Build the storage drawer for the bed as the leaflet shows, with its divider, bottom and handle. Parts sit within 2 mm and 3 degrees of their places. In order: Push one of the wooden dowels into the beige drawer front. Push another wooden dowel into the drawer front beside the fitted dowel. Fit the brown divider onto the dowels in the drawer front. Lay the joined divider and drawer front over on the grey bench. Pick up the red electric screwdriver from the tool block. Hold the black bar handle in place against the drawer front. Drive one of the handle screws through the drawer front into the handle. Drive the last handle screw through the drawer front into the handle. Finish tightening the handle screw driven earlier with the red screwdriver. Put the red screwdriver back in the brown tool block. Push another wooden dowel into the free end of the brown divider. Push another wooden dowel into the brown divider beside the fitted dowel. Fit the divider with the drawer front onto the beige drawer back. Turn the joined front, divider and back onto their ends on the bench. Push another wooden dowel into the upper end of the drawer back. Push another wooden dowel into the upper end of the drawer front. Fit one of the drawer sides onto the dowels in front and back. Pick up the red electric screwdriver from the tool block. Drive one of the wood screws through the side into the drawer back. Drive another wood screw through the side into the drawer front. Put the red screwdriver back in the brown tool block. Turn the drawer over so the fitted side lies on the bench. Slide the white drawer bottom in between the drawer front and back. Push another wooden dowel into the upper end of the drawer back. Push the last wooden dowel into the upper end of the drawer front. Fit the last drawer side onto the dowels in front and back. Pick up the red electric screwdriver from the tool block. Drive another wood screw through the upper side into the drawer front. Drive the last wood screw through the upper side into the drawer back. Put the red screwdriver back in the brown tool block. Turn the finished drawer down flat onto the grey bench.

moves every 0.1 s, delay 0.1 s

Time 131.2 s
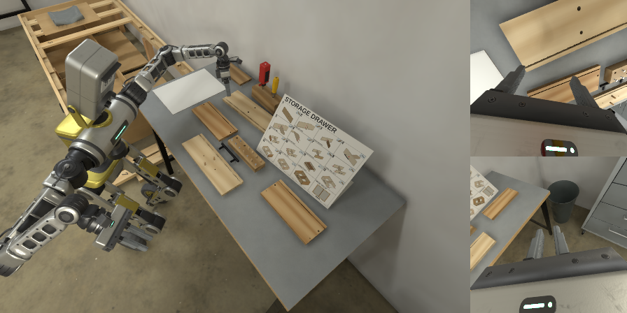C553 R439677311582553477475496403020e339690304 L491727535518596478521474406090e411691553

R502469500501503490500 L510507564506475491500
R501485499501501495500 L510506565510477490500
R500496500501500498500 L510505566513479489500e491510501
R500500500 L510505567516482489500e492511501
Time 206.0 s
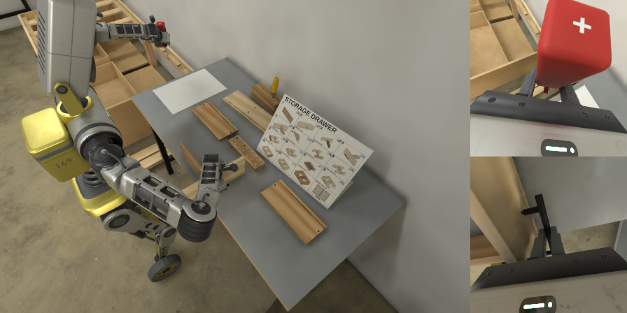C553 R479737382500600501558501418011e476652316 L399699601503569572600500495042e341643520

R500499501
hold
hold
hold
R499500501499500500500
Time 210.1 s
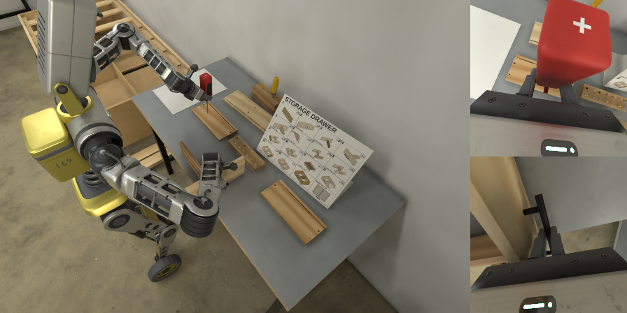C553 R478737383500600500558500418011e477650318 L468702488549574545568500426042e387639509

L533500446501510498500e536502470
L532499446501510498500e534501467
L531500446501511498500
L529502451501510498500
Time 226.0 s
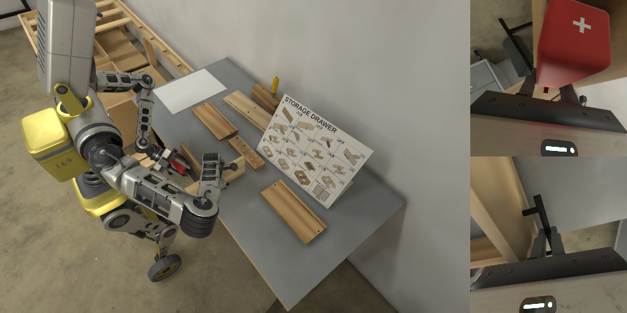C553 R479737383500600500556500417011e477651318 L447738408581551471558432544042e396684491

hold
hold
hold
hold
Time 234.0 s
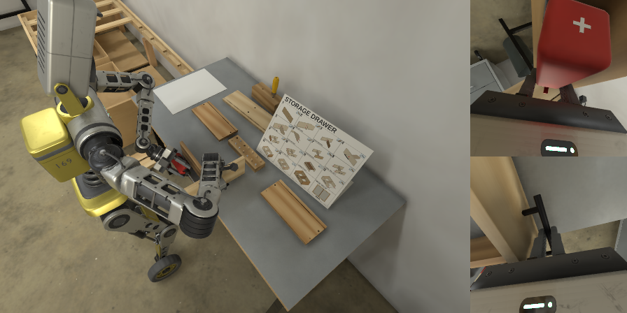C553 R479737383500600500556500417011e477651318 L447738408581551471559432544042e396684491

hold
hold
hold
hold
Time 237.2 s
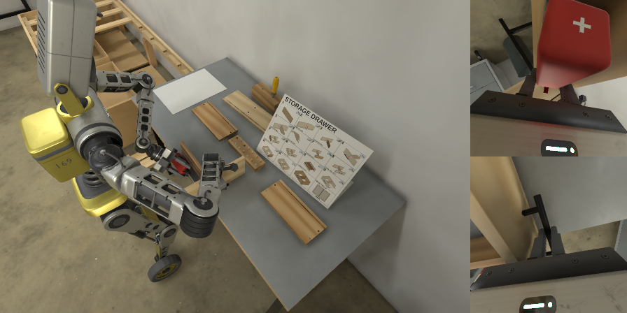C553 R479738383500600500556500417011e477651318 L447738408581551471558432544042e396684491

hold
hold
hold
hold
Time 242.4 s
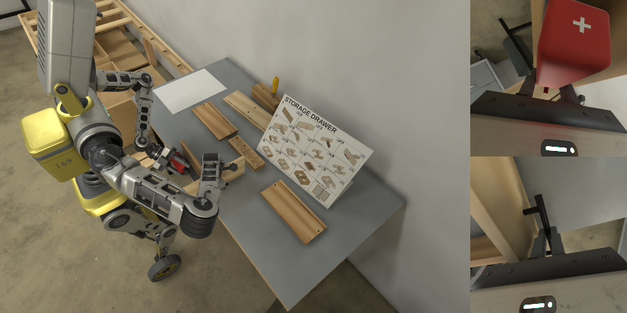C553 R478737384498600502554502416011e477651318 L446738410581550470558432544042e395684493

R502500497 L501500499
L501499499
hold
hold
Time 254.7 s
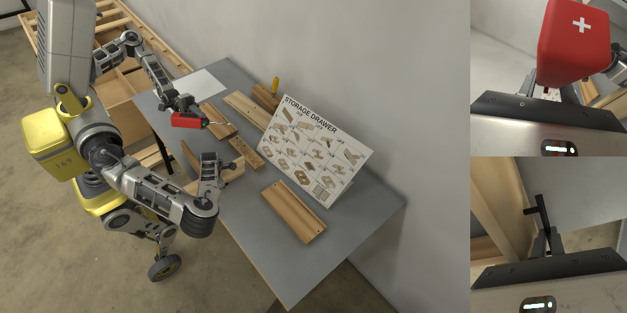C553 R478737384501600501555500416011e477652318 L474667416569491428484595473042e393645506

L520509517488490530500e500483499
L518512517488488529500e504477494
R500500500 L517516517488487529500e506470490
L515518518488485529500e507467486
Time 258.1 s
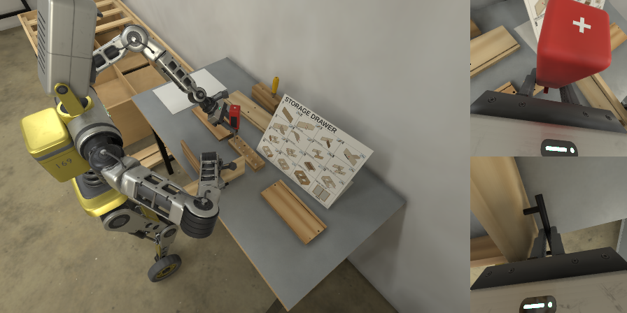C553 R478737384501600501555500416011e477651318 L501710449570570487483499402042e413621471

L501504501500500500500e501505503
L500504501500500501500e501504502
L499505500e501504501
L499504499e501503500
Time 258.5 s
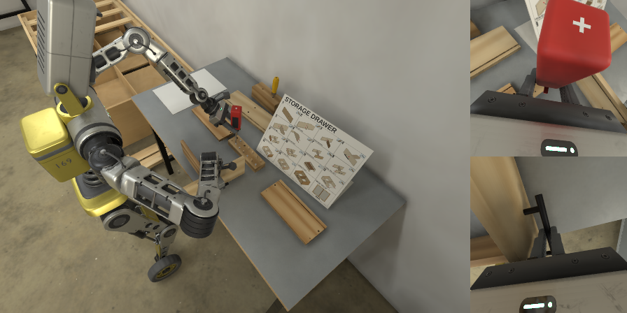C553 R478737384502600501555500416011e477651318 L501712449570570487483499402042e414623472

Le501502499
hold
hold
L499503500
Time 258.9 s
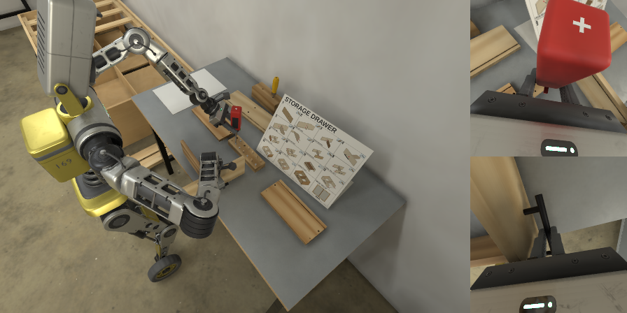C553 R478737384501600501555500416011e477651318 L501712449570570487483500402042e413623472

L499501500
L499497499
L499489499500500500500
L499480499
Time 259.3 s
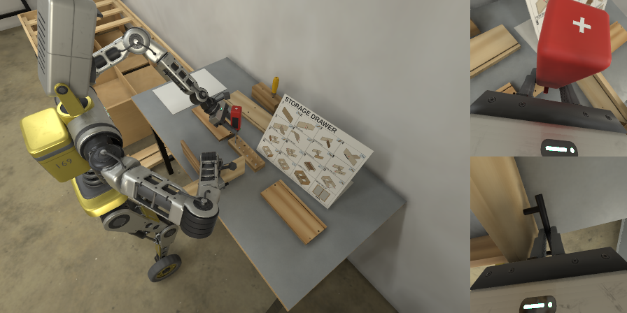C553 R478737384501600501555500416011e477651318 L501711449569571487482499402042e413621471

L495478497497497499500
L490483494493493499500
L483493490488488498500
L477501487483484498500
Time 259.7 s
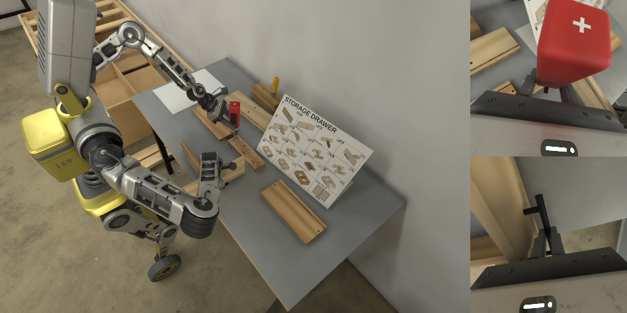C553 R478737384501600501555500416011e477651318 L498704447571569487490493401042e409617475

L475506486481481499500
L476507488480480501500
L478509488480479503500
L479509490481479504500
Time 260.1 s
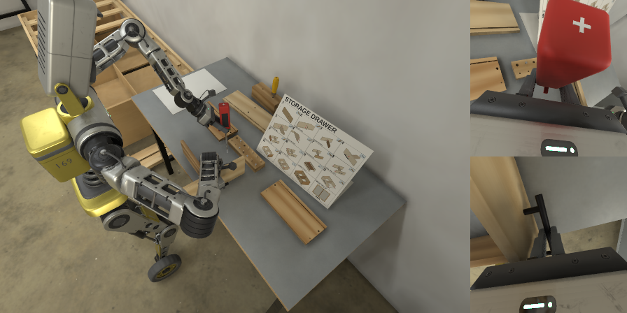C553 R478737384501600501555500416011e477651318 L488707442575566489517465408042e406628489

L480510490481479505500
L481510491481480507500
L482510492482480508500e500513504
L484509493482480509500e499519505
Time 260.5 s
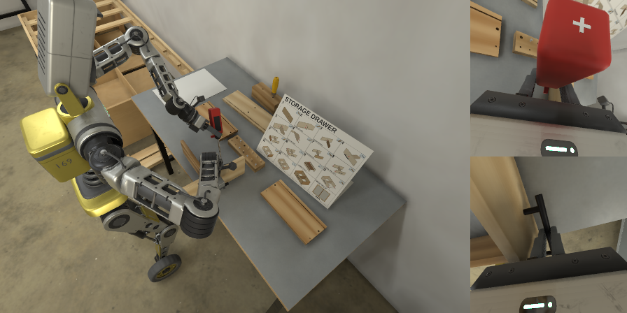C553 R478737384501600501555500416011e477651318 L479711438571570493547445431042e405637493

L485510493482480510500e497526508
L486510496482481512500
L487509496482482513500
L488509496482482513500
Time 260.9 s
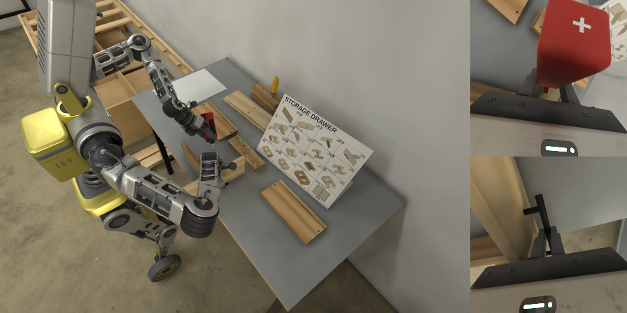C553 R478737384501600501555500416011e477651318 L473715436561579492572441465042e403646496

L489510496483482514500
L489510496483483515500e498510502
L491509497482484515500e495509505
L492508498482485516500e495510505
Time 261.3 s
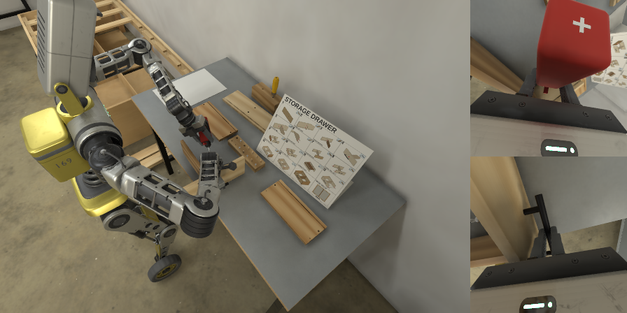C553 R478737384501600501555500416011e477651318 L468720434546587484589454501042e402651498

L493508499482486517500e495513504
L494507498482486517500e494516504
L496507500482487517500e494518503
L496508500481487518500e494521502
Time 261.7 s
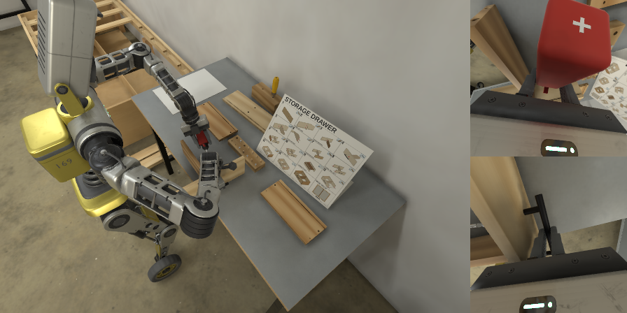C553 R478737384501600501555500416011e477651318 L466724433529590468593481530042e399658500

L498507501481488518500e495522500
L499506501481489518500e495523498
L500505502480490518500e497524495
L502505502480490518500e498525492
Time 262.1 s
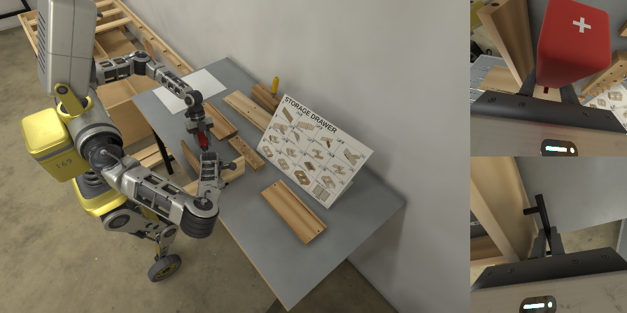C553 R478737384501600501555500416011e477651318 L465727434512583446587517546042e397668499

L504505503479491518500e500524489
L505505504479491517500e503522486
L507504504480492516500e506520482
L507505502483494514500e509518479
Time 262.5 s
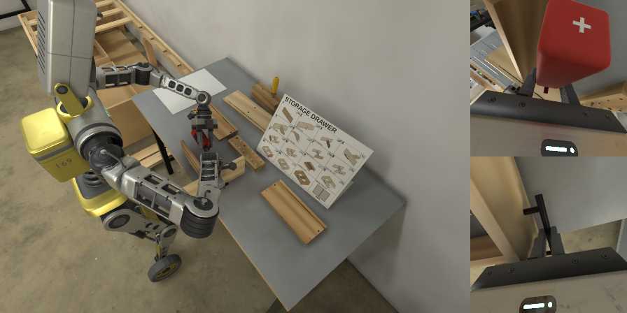C553 R478737384501600501555500416011e477651318 L467729435502564423571553546042e398678493

L506507497488496509500e509513481
L504508492494497505500
L502506490498499502500
L500504492
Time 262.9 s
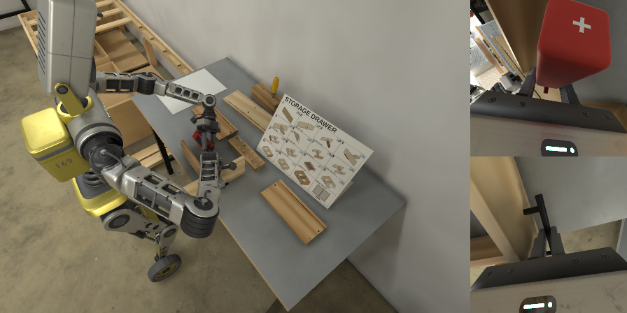C553 R478737384501600501555500416011e477651318 L469732433500551414562568540042e401682486

L500502496500500500500
hold
hold
hold
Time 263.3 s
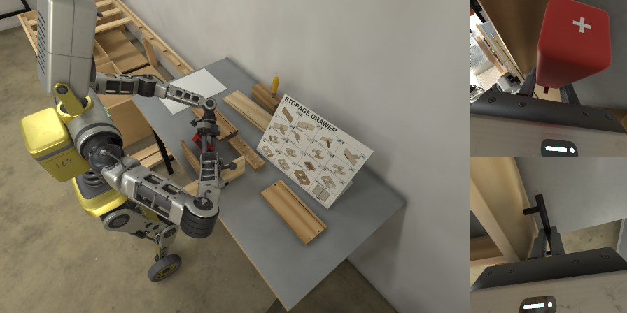C553 R478737384501600501555500416011e477651318 L469733432500551414562568540042e401683486

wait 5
L497500499
L494502497
L489505494500501501500
L487507491
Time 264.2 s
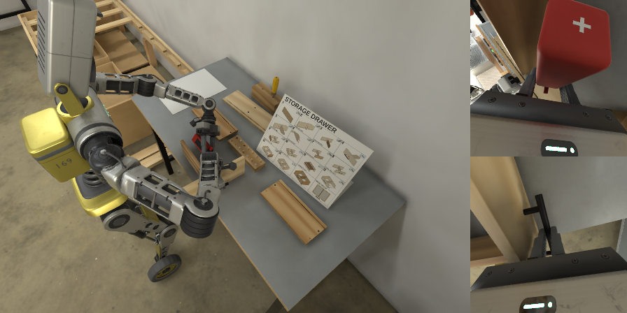C553 R478737384501600501555500416011e477651318 L468734431499551414562568540042e399684487

L488507491
L491505492
L495503495500501500500
L498502498
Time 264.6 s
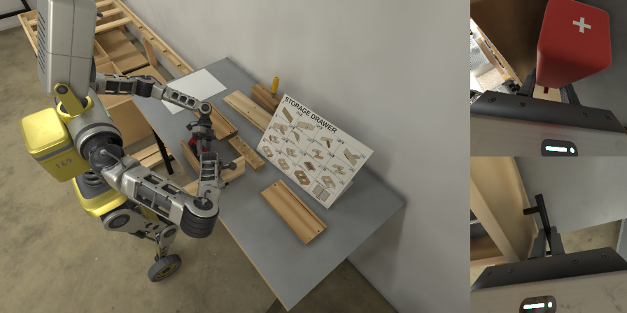C553 R478737384501600501555500416011e477651318 L463737427499551414562568539042e397686488

L500500499
hold
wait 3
L500500499
L501500498
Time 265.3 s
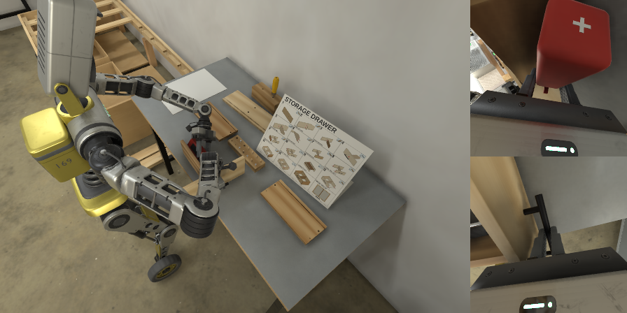C553 R478737384501600501555500416011e477651318 L463737427498551414562568539042e397686488

L501500497
L501500497
hold
L501500498
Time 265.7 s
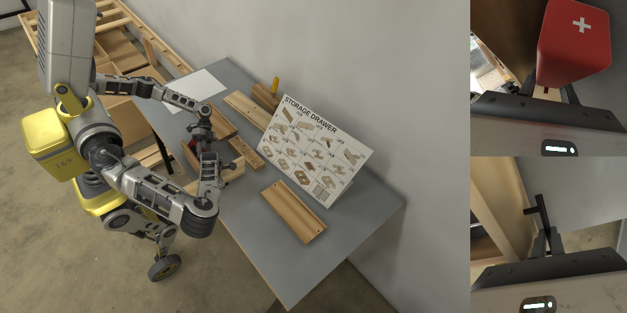C553 R478737384501600501555500416011e477651318 L463738425498551414562568539042e398686487

hold
hold
hold
L500499499
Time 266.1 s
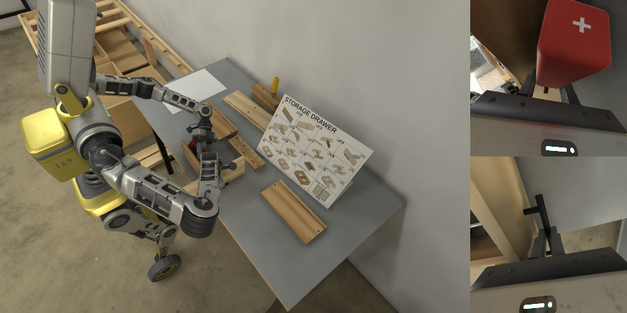C553 R478737384501600501555500416011e477651318 L464738425498551414562568539042e398686486

L501499498500499500500
R500500500500499500500 L502499496
R499500500 L503499496
R499499501500499501500 L503499495
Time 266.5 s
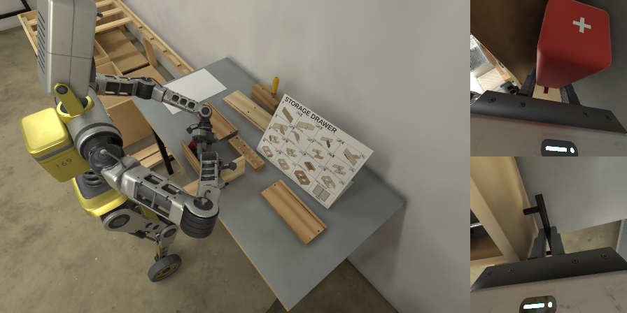C553 R478737384501600501556500417011e477651318 L464738424499550414562568539042e398687486

R499499501501499501500 L503499496
R499499501501499500500
L501498498
hold
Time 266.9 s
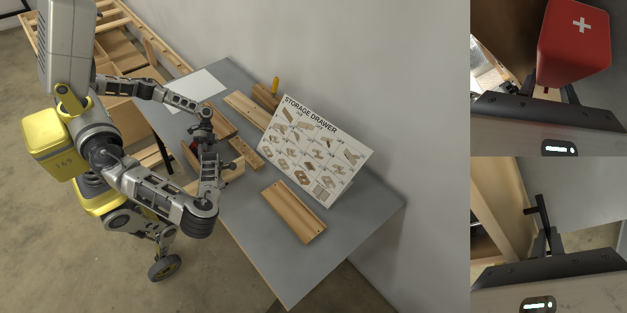C553 R478737384501600501556500417011e477651318 L465738423499551414562568539042e399686485

hold
R498499502501498501500
R498499503 L501499497
R497500503501497501500 L502499496
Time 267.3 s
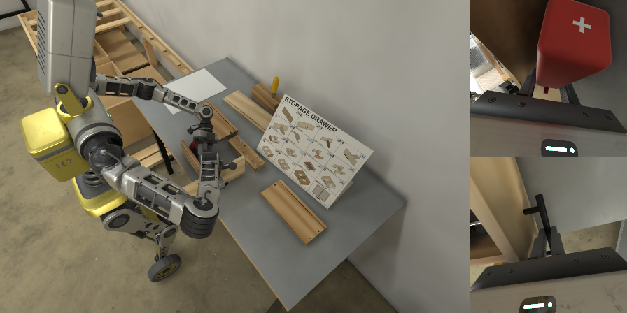C553 R478737384501600501556501417011e477651318 L465738423498551414562568539042e399686485

R497499504502496501500 L502498495
R497499505502496501500 L503498494499499499500
R496499505502496501500 L504498493
R496499506
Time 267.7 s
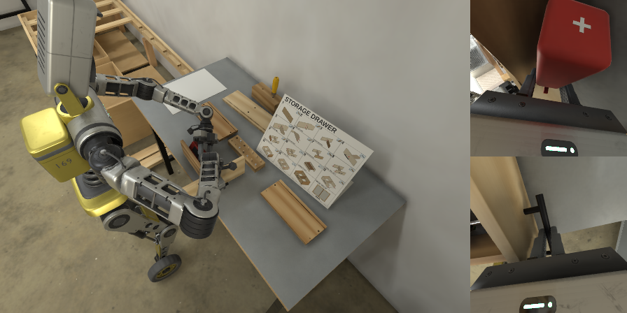C553 R478737384500600501557501418011e477651318 L465738423499551414562568539042e399687485

hold
hold
R496499506503496501500
hold
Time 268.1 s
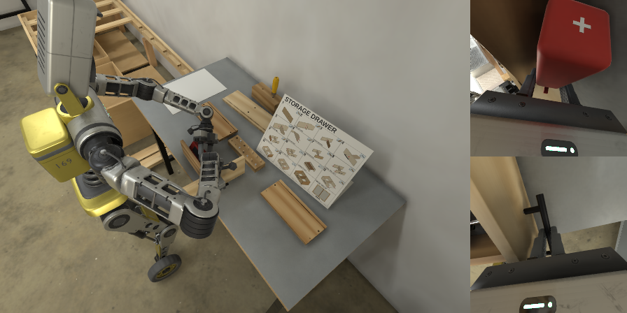C553 R478738384500600501557501418011e477651318 L465738423499551414562568539042e399687484

hold
hold
hold
hold
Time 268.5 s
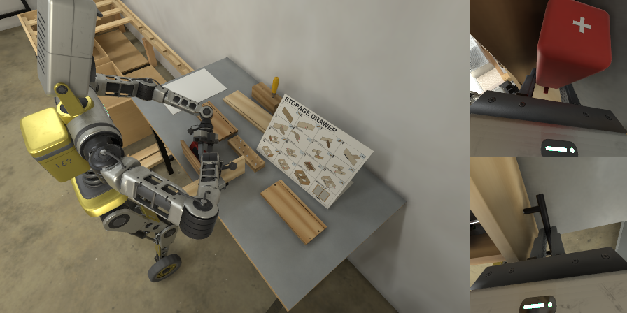C553 R478737384501600502557501418011e477651318 L465738423499551414562568539042e399687484

hold
hold
hold
hold
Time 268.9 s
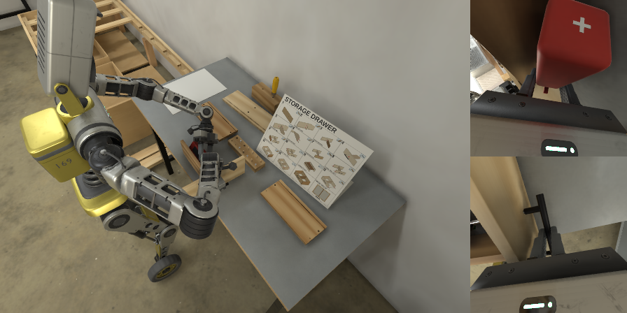C553 R478738384500600502557501418011e477651318 L465738423499551414562568539042e399687484

L503497492
hold
R495498506502496501500
L503497492
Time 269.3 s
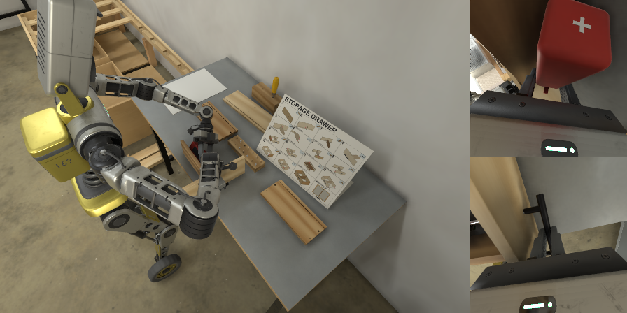C553 R478737384501600502557501418011e477651318 L465738423499551414562568539042e399687484

L503497491
hold
hold
hold
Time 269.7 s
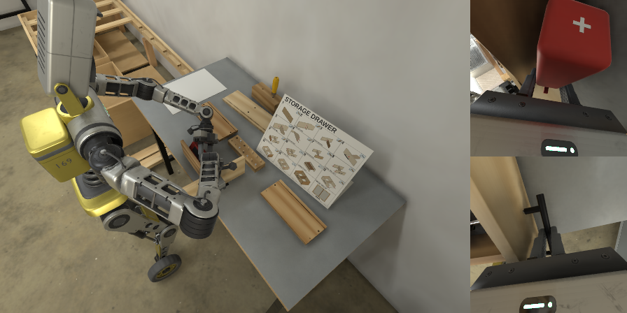C553 R478737384501600501557501418011e477651318 L466738423499551414562568540042e399687485

hold
hold
hold
hold
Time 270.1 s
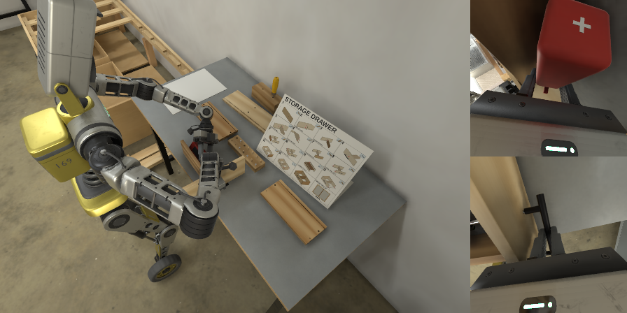C553 R478737384501600501557501418011e477651318 L466738423499551414562568540042e399686485

hold
hold
hold
hold
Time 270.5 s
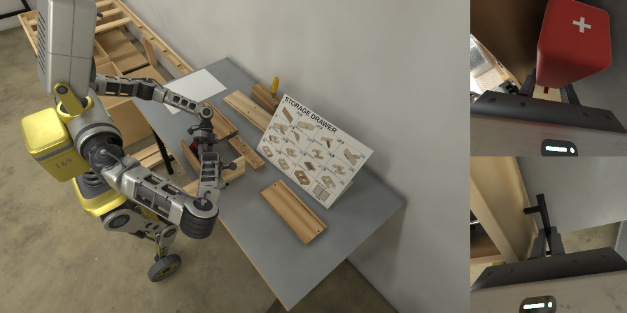C553 R478737384500600501557501418011e477651318 L466738423499551414562568539042e399687485

hold
L503497492
hold
hold
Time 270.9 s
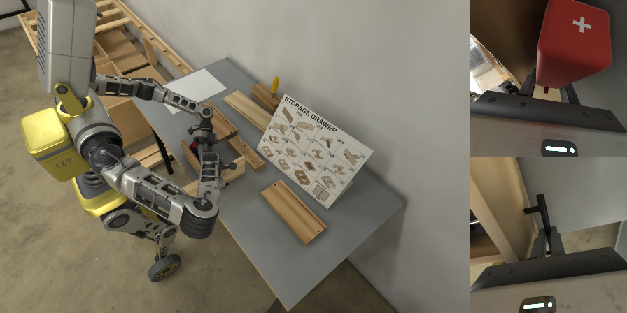C553 R478737384501600501558501418011e477651318 L466738423499551414562568540042e399687485

hold
hold
hold
hold
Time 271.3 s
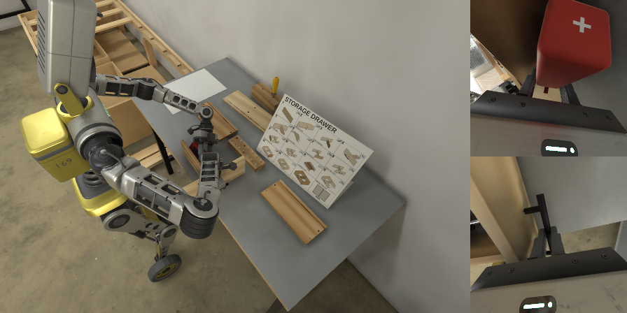C553 R478737384501600501557501418011e477651318 L466738423499551414562568540042e399686485

hold
hold
hold
hold
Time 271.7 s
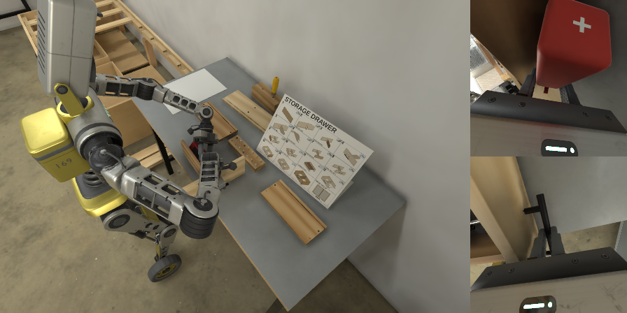C553 R478737384501600501557501418011e477651318 L466738423499551414562568540042e399686485

hold
hold
hold
hold
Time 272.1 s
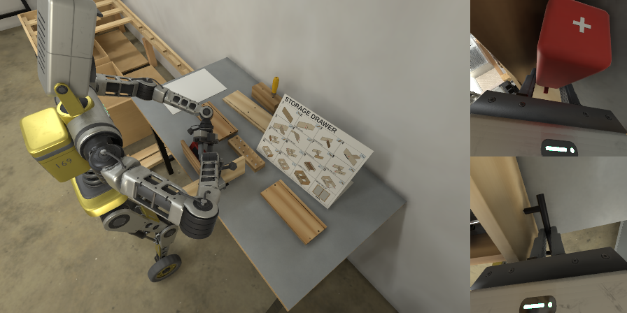C553 R478737384500600501557501418011e477651318 L466738423499551414562568540042e399686485

hold
hold
hold
hold
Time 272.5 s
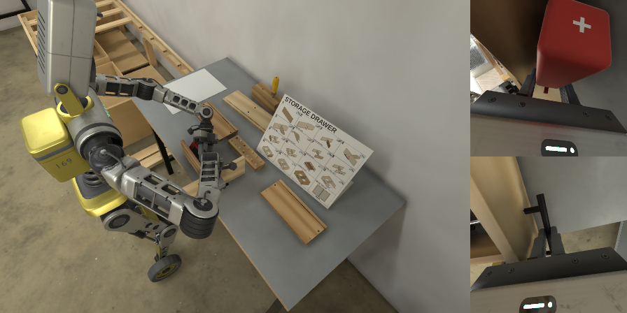C553 R478737384500600501557501418011e477651318 L466738423499551414562568540042e399686485

hold
hold
hold
hold
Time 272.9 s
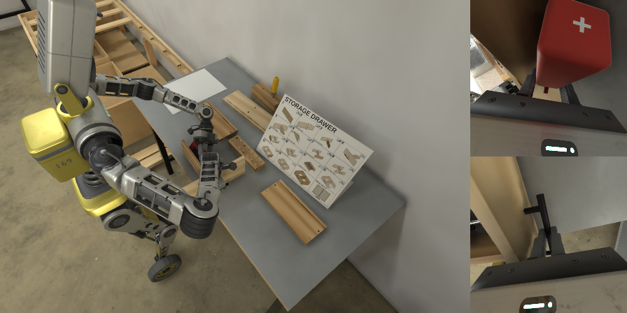C553 R478737384501600501557501418011e477651318 L466738423499551414562568540042e399686485

hold
hold
hold
hold
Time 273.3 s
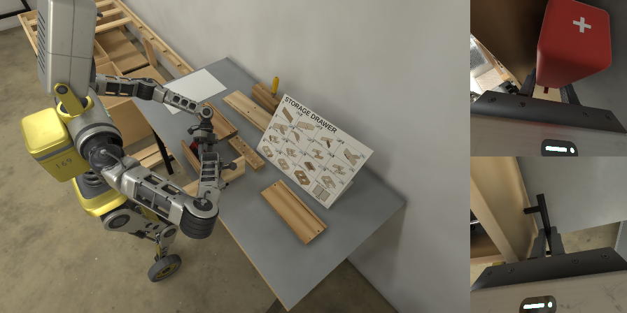C553 R478737384500600501557501418011e477651318 L466738423499551414562568540042e399686485

R496499506502498501500 L502497493
R496499505 L502497494
R497499504501499500500 L501498496
R498499503 L500498497499500500500
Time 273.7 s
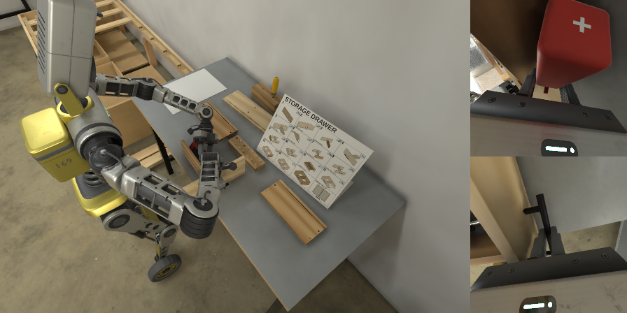C553 R478737384501600501557501418011e477651318 L465738423499551414562568540042e399687485

R498499502501500500500 L500498498
R499499501500501500500 L499498500
L499499501500501500500
R500499500500500500500
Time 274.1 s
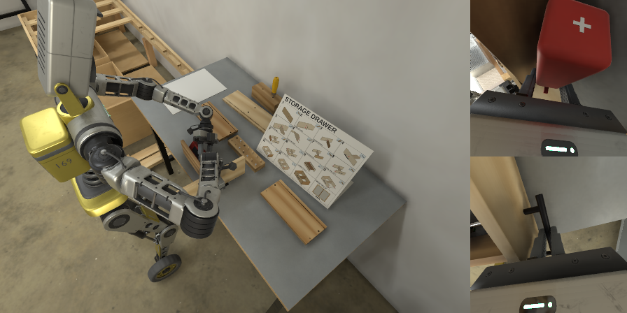C553 R478737384501600501555500417011e477651318 L465738423499551414562568539042e399687485

L499499501
hold
hold
hold
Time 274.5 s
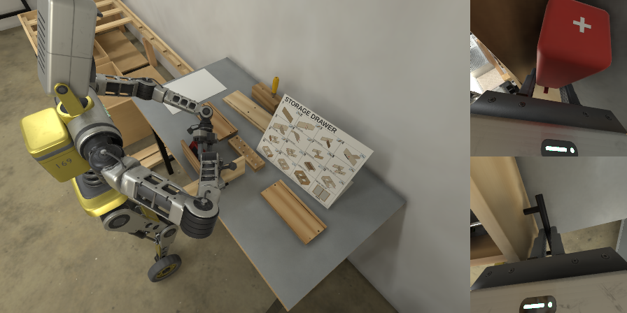C553 R478737384501600501556500417011e477651318 L465738423499551414562568539042e399687485

hold
hold
hold
hold
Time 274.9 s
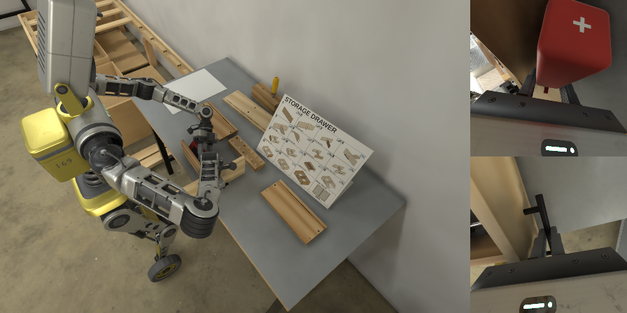C553 R478737384501600501555500417011e477651318 L465738423498551414562568539042e399687485

R499499501 L500500499
hold
R500500501500499500500 L500499498
R500500501501499500500
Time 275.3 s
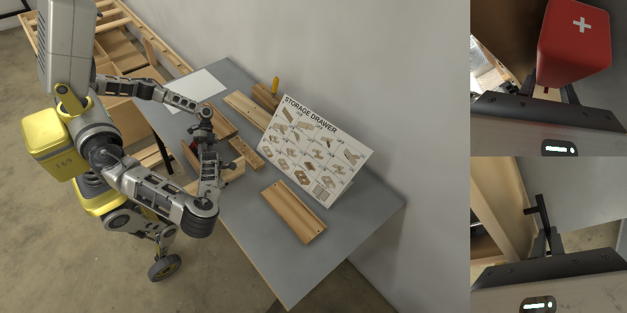C553 R478737384501600501555500417011e477651318 L465738423499551414562568539042e399687485

hold
hold
R498499501501498500500 L500499498
R498499502501497501500
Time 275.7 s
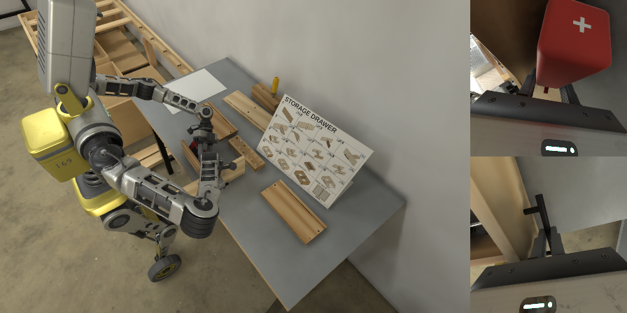C553 R478737384501600501556500417011e477651318 L465738423499551414562568539042e399687485

R497499504502496501500 L501498496500500500500
R497498505502496501500 L502498495
L503498494499500499500
hold
